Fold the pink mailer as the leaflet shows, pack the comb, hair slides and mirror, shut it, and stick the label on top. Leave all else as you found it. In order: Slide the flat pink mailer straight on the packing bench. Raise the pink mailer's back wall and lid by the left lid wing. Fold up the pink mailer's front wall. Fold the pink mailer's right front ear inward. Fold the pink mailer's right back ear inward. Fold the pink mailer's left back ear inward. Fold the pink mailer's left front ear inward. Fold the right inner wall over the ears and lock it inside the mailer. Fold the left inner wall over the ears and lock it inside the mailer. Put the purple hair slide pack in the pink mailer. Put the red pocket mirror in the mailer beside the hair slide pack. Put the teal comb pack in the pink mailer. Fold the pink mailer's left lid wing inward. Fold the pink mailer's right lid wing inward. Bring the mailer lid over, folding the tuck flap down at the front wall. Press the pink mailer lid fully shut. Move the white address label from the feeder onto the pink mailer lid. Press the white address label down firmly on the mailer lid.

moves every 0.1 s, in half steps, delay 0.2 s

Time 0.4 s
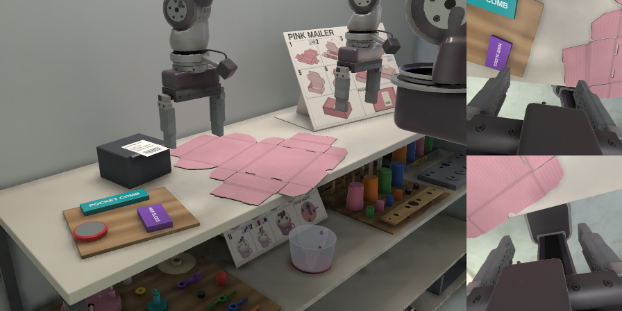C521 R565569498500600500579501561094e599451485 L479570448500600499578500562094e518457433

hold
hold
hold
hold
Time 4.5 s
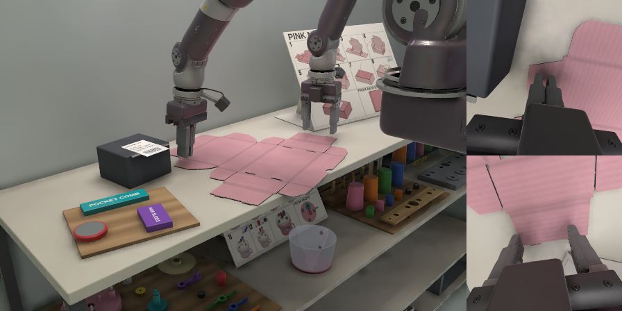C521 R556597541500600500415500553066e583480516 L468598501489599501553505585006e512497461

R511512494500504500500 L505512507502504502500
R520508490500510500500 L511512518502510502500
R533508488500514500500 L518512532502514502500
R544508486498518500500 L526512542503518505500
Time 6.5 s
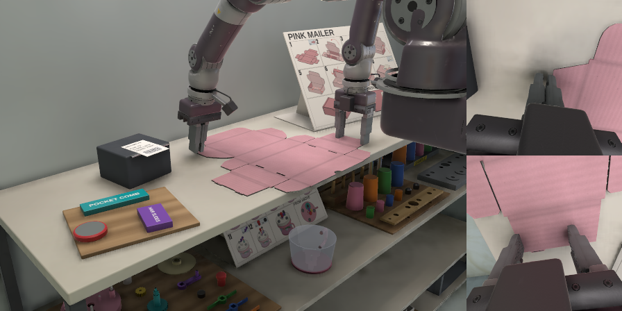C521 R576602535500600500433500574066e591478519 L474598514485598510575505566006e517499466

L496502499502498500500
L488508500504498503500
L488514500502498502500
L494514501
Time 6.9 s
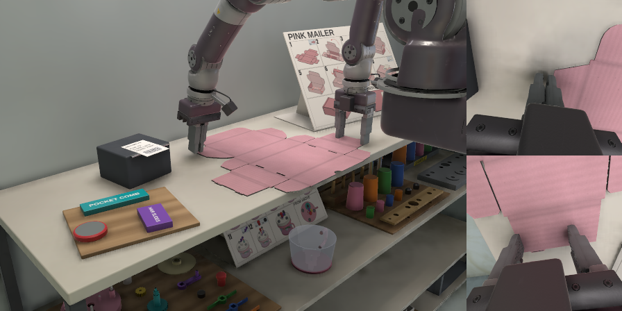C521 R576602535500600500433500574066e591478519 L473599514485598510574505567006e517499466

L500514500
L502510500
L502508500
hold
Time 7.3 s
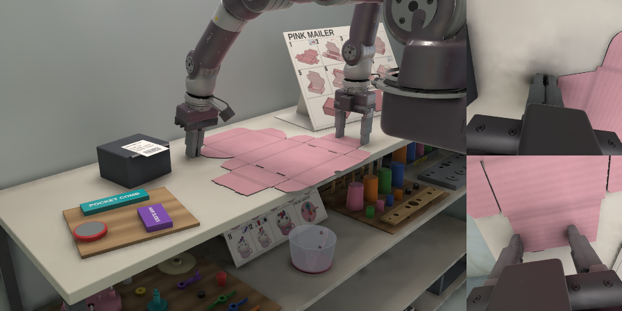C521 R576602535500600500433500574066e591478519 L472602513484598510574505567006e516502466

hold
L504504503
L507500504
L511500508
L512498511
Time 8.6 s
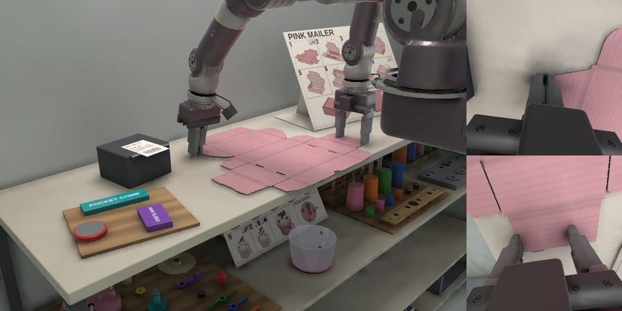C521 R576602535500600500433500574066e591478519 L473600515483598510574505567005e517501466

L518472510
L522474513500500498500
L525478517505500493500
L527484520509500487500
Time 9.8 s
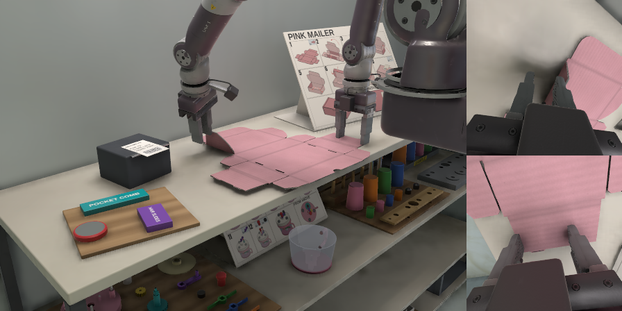C521 R576602535500600500434500575066e591478519 L477591518505594533543468584029e512493460

L495496495508404440500
L497500495504406438500
L501504496500408439500
L502504498498410440500
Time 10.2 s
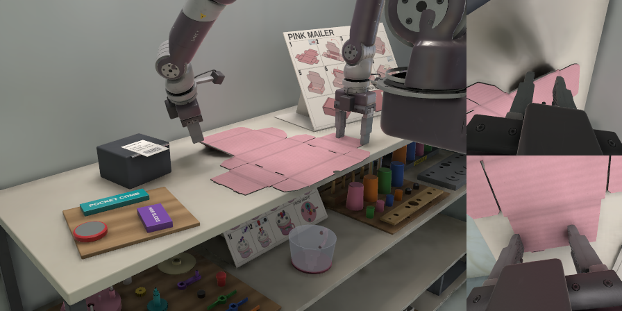C521 R576602535500600500434500575066e591478519 L475589516514586549464458583030e506493454

L506504501496412440500
L508504502494414440500
L509508506494412440500
L506510509494414440500
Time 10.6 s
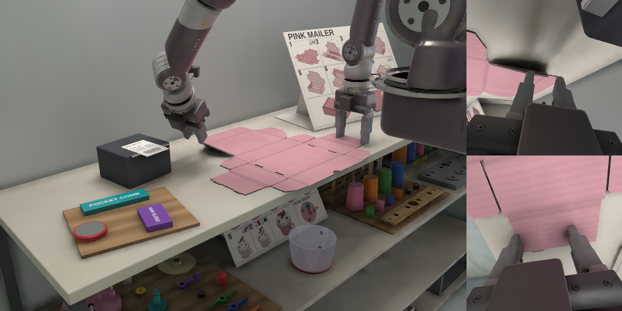C521 R576602535500600500434500575066e591478519 L475590515515580558408489539030e504494452

L504512511494416440500
L502516513496420440500
L502520513499430443500
L503522515502446451500
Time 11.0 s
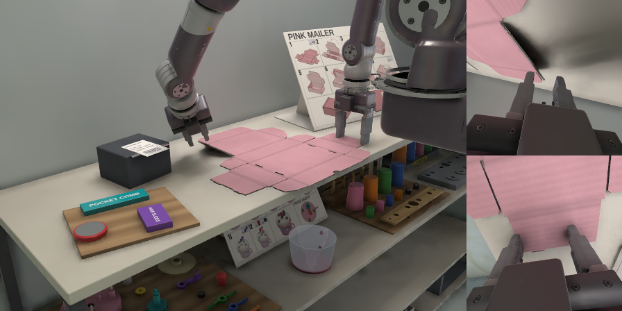C521 R576602535500600500434500575066e591478519 L476592516512577563408532477030e504495452

L515516519505468466500
L525508525508488481497
L527500518508498491497
L521496506505500497497
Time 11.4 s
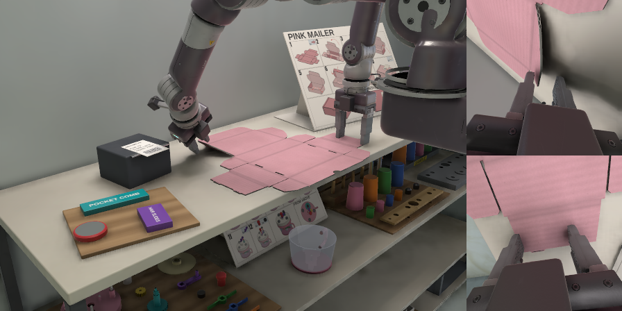C521 R576602535500600500434500575066e591478519 L477597519512573567440560446030e504500453

L512496500502500498497
L504500499500502500497
L502500500500502500497
L502500500500500500497
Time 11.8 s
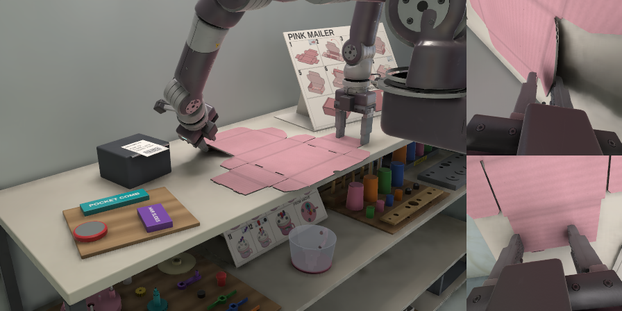C521 R576602535500600500434500575066e591478519 L481596521514570570444564448024e505501454

L502500500500500500497
L502498500500500500497
L502498500500500500497
L502500500500500500497
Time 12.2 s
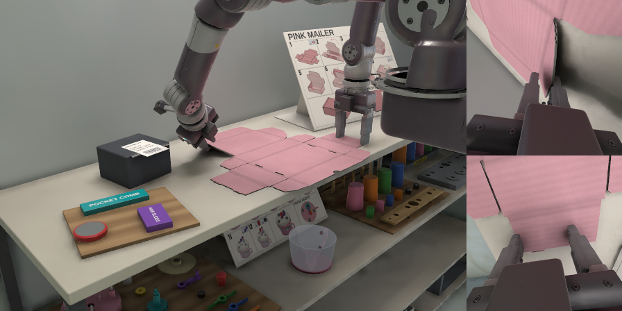C521 R576602535500600500434500575066e591478519 L481597521515569570444564448018e505501454

L502500500500500500497
L502498500500500502497
L502498502500500502497
hold
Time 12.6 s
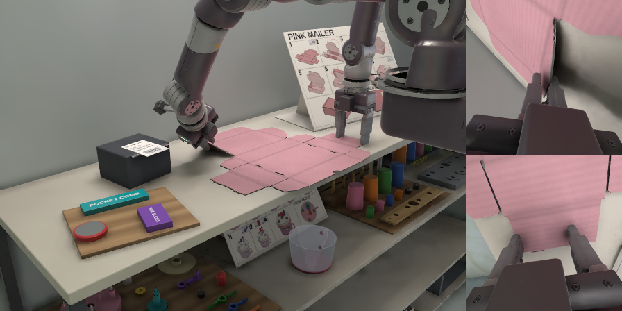C521 R576602535500600500434500575066e591478519 L481597521515569570444565448012e505501454

L502500502500500500497
hold
hold
hold
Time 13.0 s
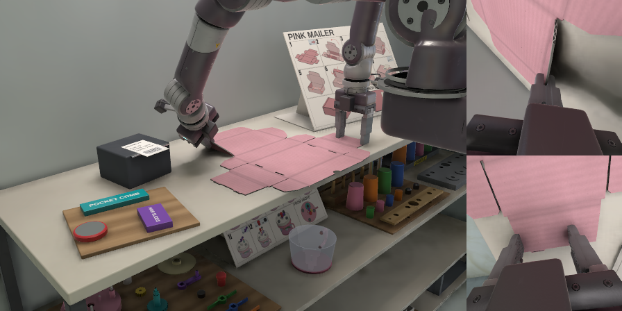C521 R576602535500600500434500575066e591478519 L482596522515569571443565449002e505501454

hold
R500498500 L500500498
R496482501 L502496498499502504500
R498478500 L505494497
R508490491 L507496495
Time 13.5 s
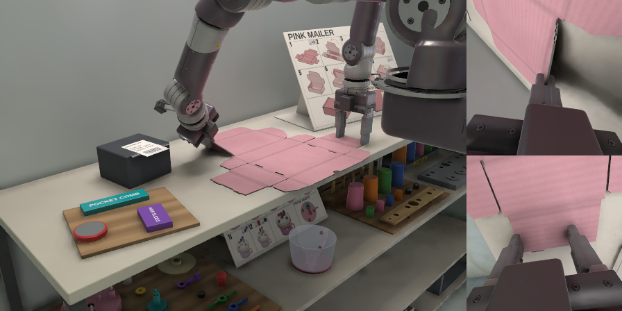C521 R576602535500600500434500575066e591478519 L482596522515569571444565449002e505501454

R512518490 L509496494
R507536495 L512494492502502502500
R502528500 L512480492503512505500
L515464487505522507500
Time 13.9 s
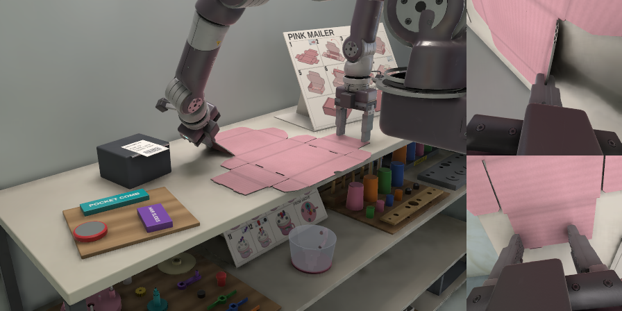C521 R577601535500600500433500575066e591476518 L482595521515569571442564449002e505499454

L522446480507532514500
L532436472508540520506
L540436461503546525506
L546440452500546529500
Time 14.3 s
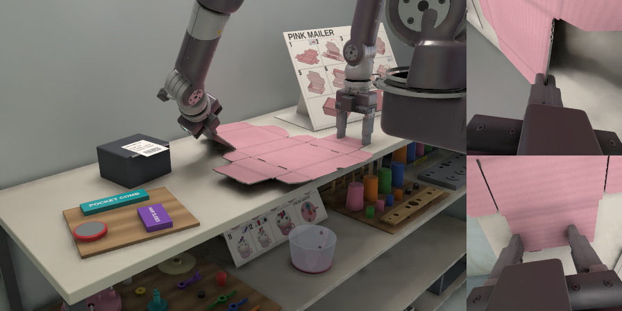C521 R577602534500600500432500574066e591477519 L484588519516566573434562458004e505493452

L545448448504548529500
L544458444509554526500
L544468442507556528500
L545476440503554535506
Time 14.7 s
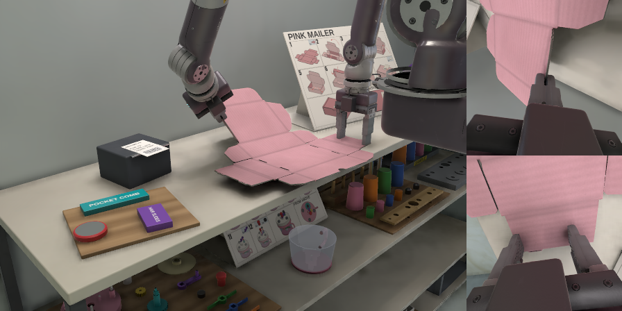C521 R577602534500600500431500573066e591478519 L491575510523566571414549482003e508479447

L547486440498550542500
L546496442496550548500
Re495516503 L542504445506568552500e515468489
L535510450516584554500
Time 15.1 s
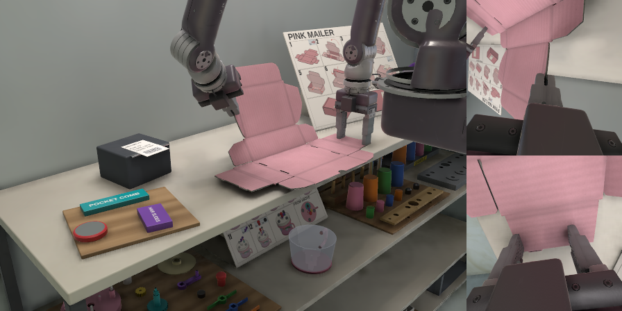C521 R577602534500600500431500572066e591478519 L500569498531569566405526517003e511470441

L531516457517588558500
L532520464513586566500
L535522470509580575500
L536524475509574579500
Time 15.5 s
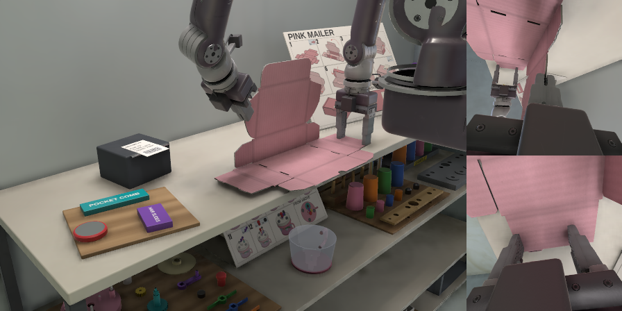C521 R577602534500600500431500573066e591478519 L506569487535573559424485563003e512466437

L537526479507564579500
L531526486504548564500
L507510504492504511500
L481492525482460456500
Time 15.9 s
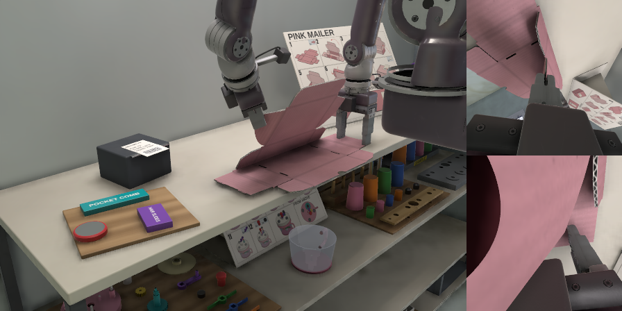C521 R577602534500600500431500573066e591478519 L513573481522583552484450585003e522461435

L464486538476434428500
R500522500 L461486543470424425500
L466490548465420430500
L472492549464422438500
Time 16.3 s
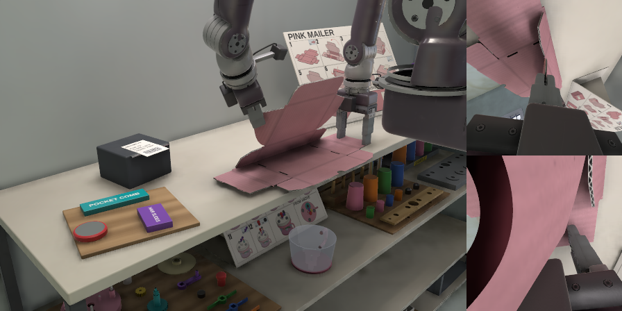C521 R577602534500600500432500573066e591478519 L510571483529582549464462585002e518461438

L478496547469434451500
L484498540476450465524
L493500525488470477500
L499500514
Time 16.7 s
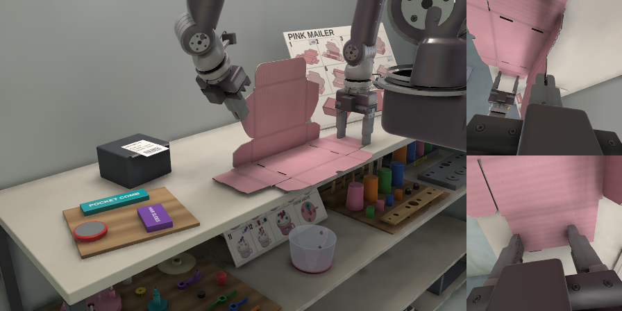C521 R577602535500600500433500574066e591478519 L503570491537580546417506556003e512466442

hold
L498500502
L479498492
L459492480500504502500
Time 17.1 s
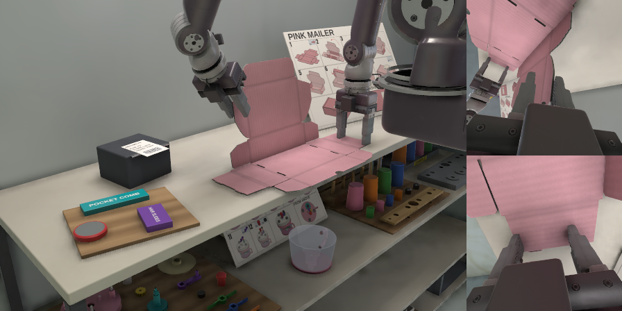C521 R577602535500600500433500574066e591478519 L502569494539579547412517544027e511467443

L450490465491524515500
L451490458485542525500
L471494472488532520500
L489498492
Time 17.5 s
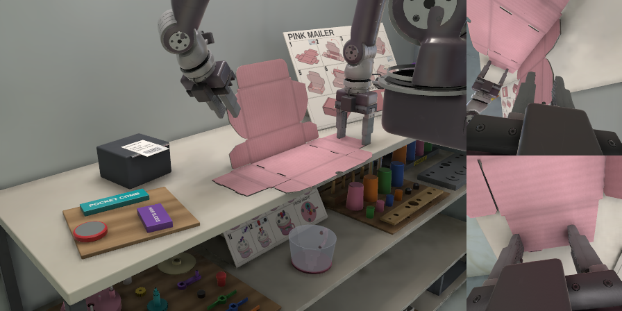C521 R577602535500600500433500574066e591478519 L495568489539581543415514550026e509468441

hold
hold
hold
hold
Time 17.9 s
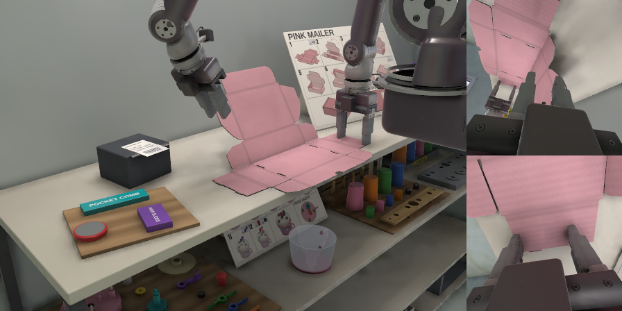C521 R577602535500600500433500574066e591478519 L491568486537587533421510561026e509467441

L499500504
L501500506
hold
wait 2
L522510490503530525500
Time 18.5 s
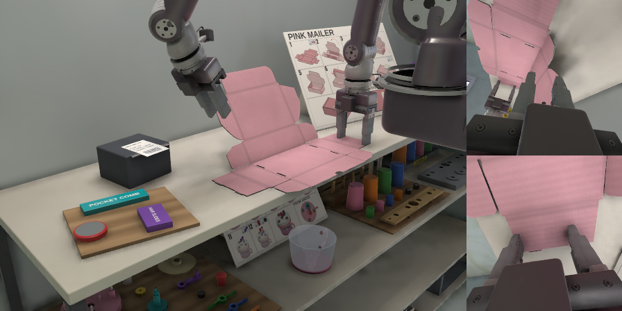C521 R577602535500600500433500574066e591478519 L491568486537587533421510561026e509467441

R500518500 L545520478505560548500
R498500498 L557524479505574556500
R495480493497504504460 L558526487504576552540
R496470469494528511460 L561534502499580545540
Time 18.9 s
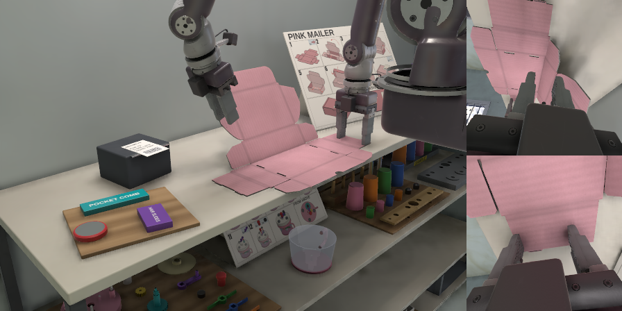C521 R577602535500600500433500574066e591478519 L497570483526593527440493580026e514463442

R499468443490554520460 L565538513495584536540
R502474427487568524500 L567544522492588531517
R502476429485570525500 L564546527490586529500
R500478429483570525460 L556552536489582522500
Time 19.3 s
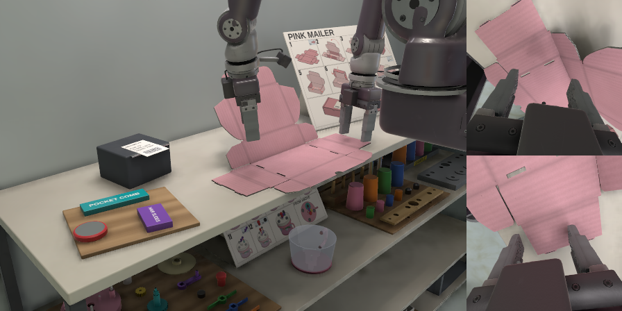C521 R576597527490599497454499589066e594473515 L509578485510598516500483599080e525460448

R498482428481570525473 L549556540489578516500
R495496425477566524500e547512440 L542564543488572510500
R493508423473564523500 L535564542487564505500
R492518419471562523500e512526470 L519558528491540504500
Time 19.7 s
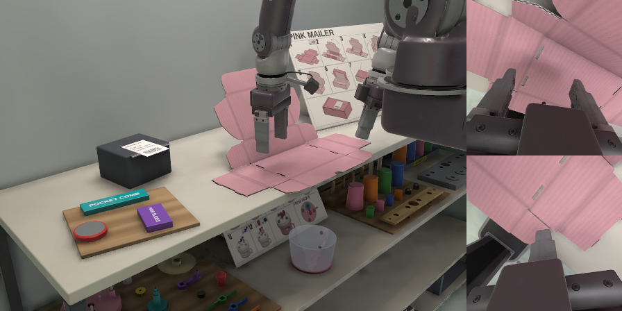C521 R576593513471596495503506600000e608472499 L521589492501600505557495582080e533467461

R490522418469560522500e486526489 L506546509
R490526418467560520500e465534501 L500538498
R490524427472556519500e458538498 L498530498
R495516454483536513500 L500520498
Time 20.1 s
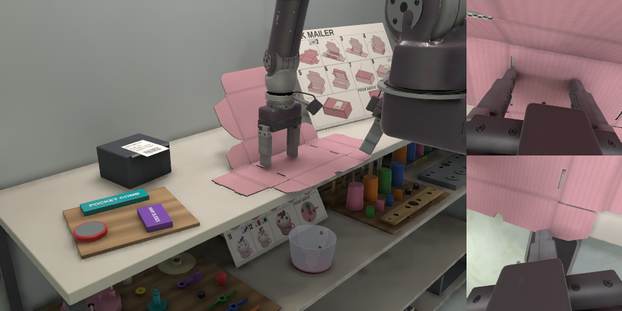C521 R574597496454589493543529586000e610476492 L524601497499600499575501566080e537480470

R499508484493514507500
R498500500
hold
hold
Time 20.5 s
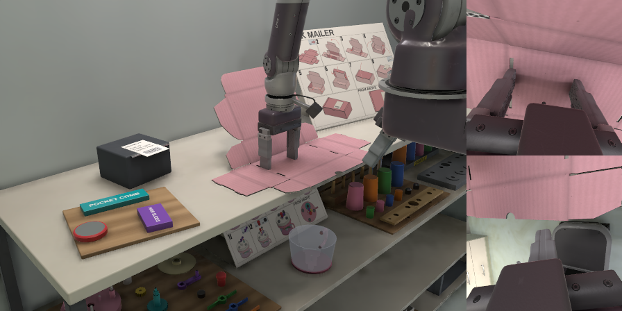C521 R574600488447584495557541571000e605482491 L524601497499600500575500566080e537481470

R498500500
R496514501
R489538504498500500500e469538520 Le499514506
R484546511e459546531 Le498514508
R480530518e464530529
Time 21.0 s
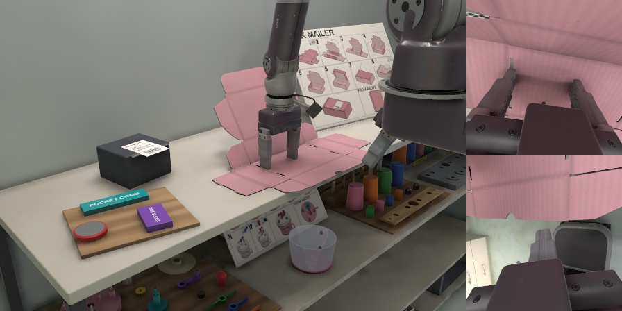C521 R573601488446584494557541571000e605483491 L524601497499600500575500566080e536481470

R484510519
R489498512
R492486509 L501520496
R492474509
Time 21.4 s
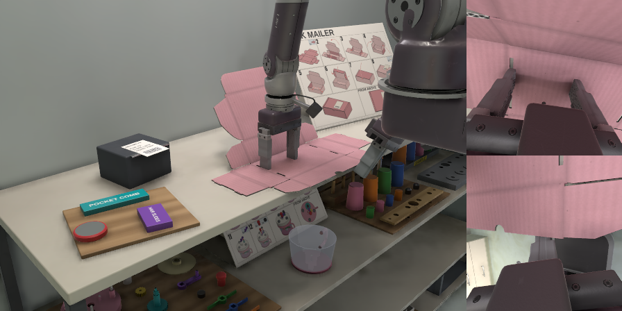C521 R570607491447584493557541571000e598489497 L524601498500600500575500566080e536481471

R490464510
R485456513
R478452520
R470454529
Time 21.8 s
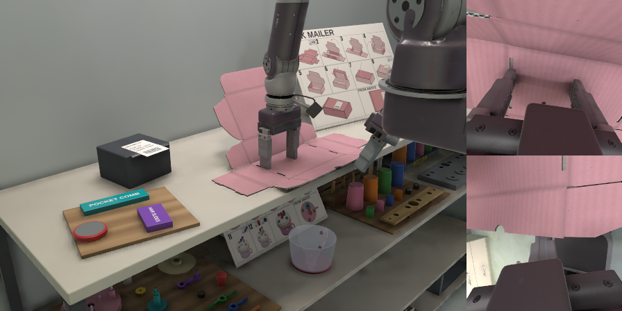C521 R570603492447585493557541571000e599485497 L524601498499600500575500567080e536481471

R464462536
R459474541
R459488543
R459500543
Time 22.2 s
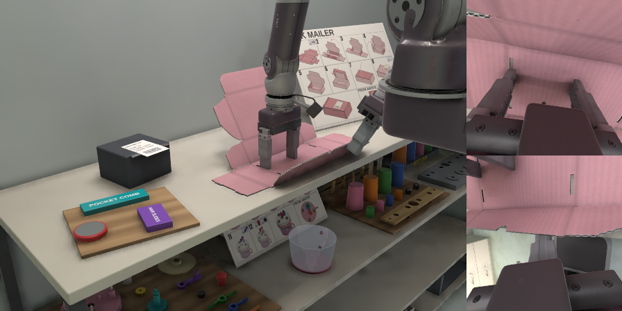C521 R565594497447585493557541571000e600476497 L524601498499600500574500567080e536481471

R464510540
R469520535
R476522526
R484516517
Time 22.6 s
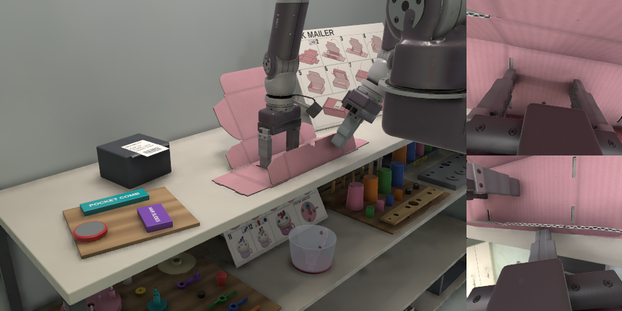C521 R558594504447584493557542571000e598477501 L524601498499600500574500567080e536481471

R506504501
R534490482500502498500
R564488478497504495500e529478498 Le500514502
R576494489493508495500e536484513
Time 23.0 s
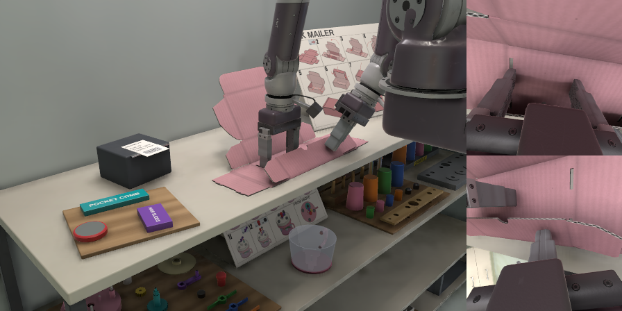C521 R556596507446584493556542571000e597479502 L524601498499600501574500567080e536481471

R578506506489512492500e536496536 Le498516502
R581518524484516489500
R564520525486514489500
R534512513
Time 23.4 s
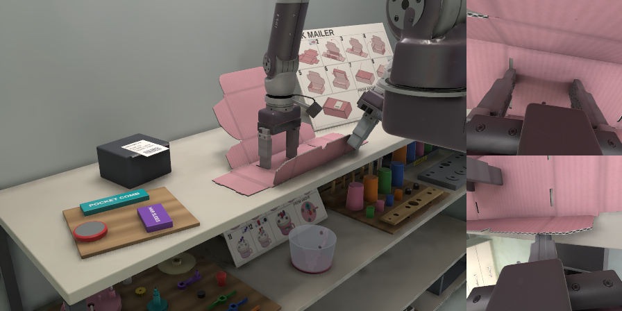C521 R571595504449585492561543566000e604476505 L524601498499600500574500567080e536481470

R510502502
hold
hold
R483502523500498500500
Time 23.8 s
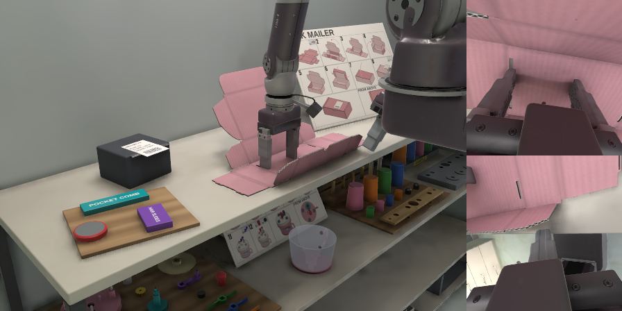C521 R579598508452587490567544560000e608478512 L524601498499600500574500567080e536481470

R468504547500496500500
R459494551498496498500
R455482542496498497500
R444476524493496493500
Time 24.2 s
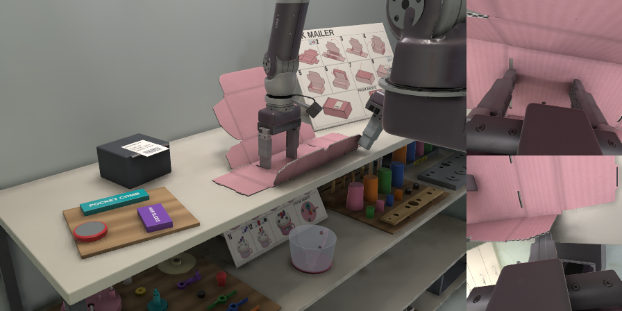C521 R576598512452587489566544561000e607478514 L524601498499600500574500567080e537481470

R436478505490492490500
R439488490488492489500
R449498480488492489500
R461506470490494490500
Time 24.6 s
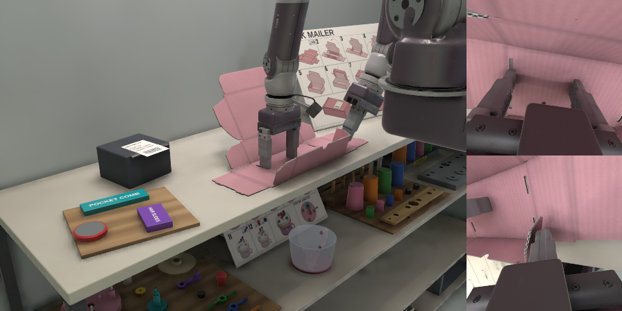C521 R563594518458589482566544561000e596475516 L524601498499600500574500567080e537481470

R471512464491494492500
R482518460493496496500
R491518464
R496512477
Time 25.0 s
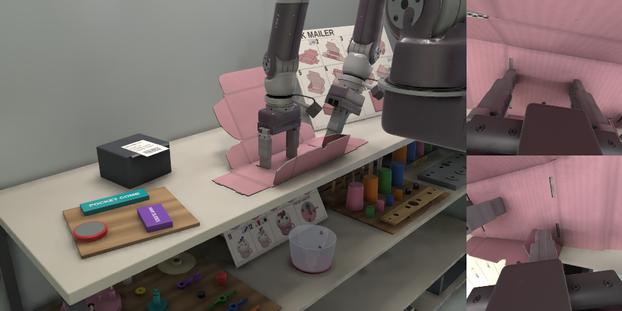C521 R556595512465590474566543561000e589476515 L524601498499600500574500567080e537481470

R501502494
R507486524502502500500
R512476551505504503500
R508482571509506506500
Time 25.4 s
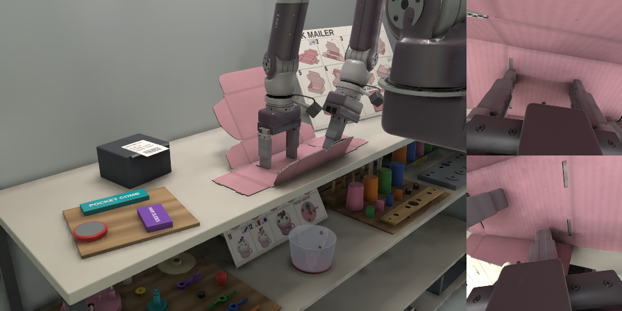C521 R555598508466590472566544561000e587478513 L524601498499600500574500567080e537481470

R503492578515506507500
R500498584517508505500
R501500586520508504500
R504502591522506502500
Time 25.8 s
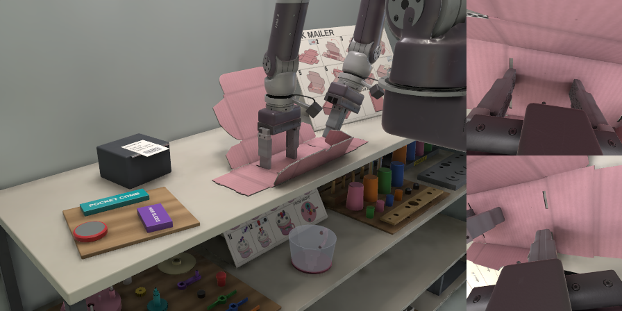C521 R557595521461590479566543561000e592476517 L524601498499600500574500567080e536481470

R504502593525506499500
R488500591528508502500
R467500585532510504500
R452502568528510512500e494530489 Le499516506
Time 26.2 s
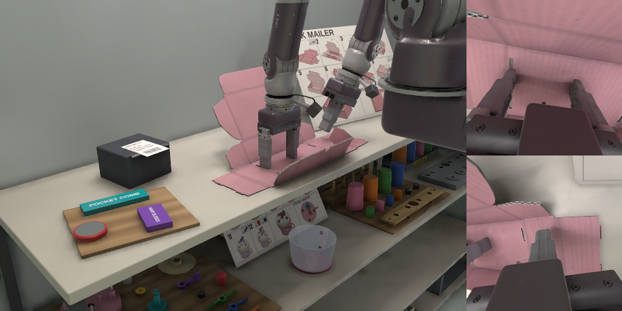C521 R558595539459591494569535564000e597478521 L524601498499600500574500567080e536481470

R445504542518508520500
R450506506510506522500
R464508475502504519500
R492510447494502509500
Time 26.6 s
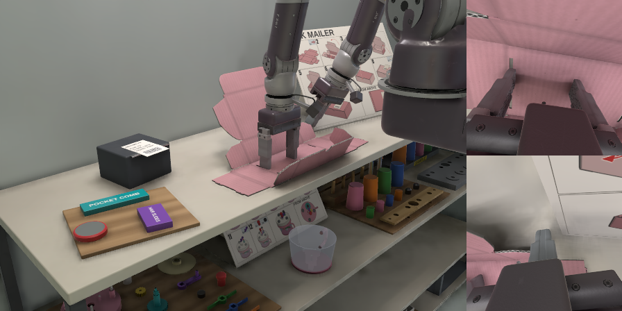C521 R550596554453587513570529565000e596484520 L524601498499600500574500567080e537481470

R518510432485498501500
R532500433482494498500
R529496435480492496500 L501520496
R509484443478490496500
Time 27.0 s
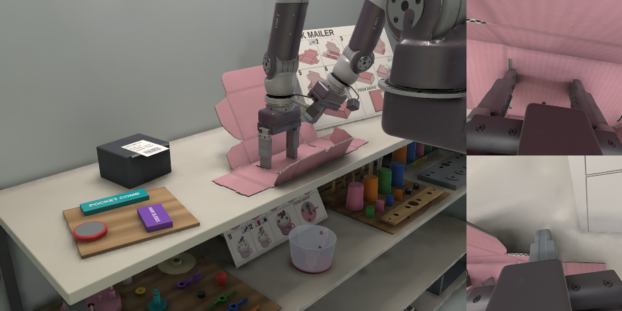C521 R547596547446583512569536563000e597485516 L524601498500600500575500566079e536481470

R495478442477490491500
R481486441478490489500
R470498447482490490500
R464508458489492496500
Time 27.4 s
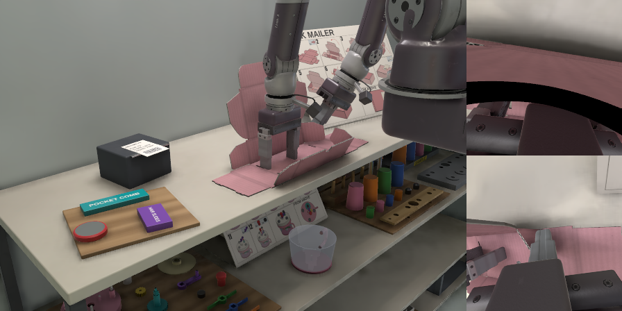C521 R550593534448586496567543561000e596479516 L524601498500600500575500566079e536481470

R461516470494496499500
R463522482
R467522493
R480514500
